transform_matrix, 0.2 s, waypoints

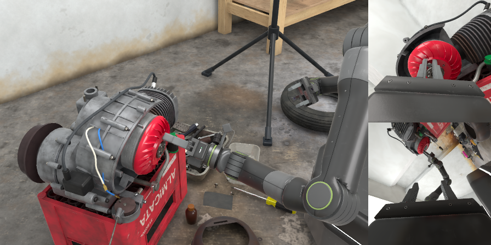R 456 -37 315, -21 95 23, -67 3 -74, 58. L 416 572 442, 85 49 20, 47 -54 -70, 13. Camera -332 1043 1117, 67 -47 -58, -60 -80 -4
right matrix: 0.707 -0.674 -0.214 0.456 0.313 0.027 0.949 -0.037 -0.634 -0.738 0.230 0.315; gripper: 0.058
left matrix: 0.234 0.470 0.851 0.416 -0.689 -0.537 0.486 0.572 0.685 -0.701 0.198 0.442; gripper: 0.013

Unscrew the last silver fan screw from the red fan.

right matrix: 0.707 -0.674 -0.214 0.456 0.314 0.028 0.949 -0.036 -0.634 -0.738 0.231 0.315
left matrix: 0.005 0.527 0.850 0.414 -0.382 -0.784 0.489 0.575 0.924 -0.327 0.198 0.444; gripper: 0.008
